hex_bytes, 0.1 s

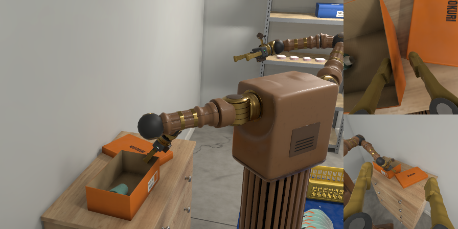R 348 443 1724, -90 19 -39, -33 28 90, 100. L -96 834 1432, -54 82 18, 32 0 95, 32. Camera 1882, 0 40 92, 100 -1 0

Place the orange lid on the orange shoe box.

80080080080080080000080682A7FA800800800AE1
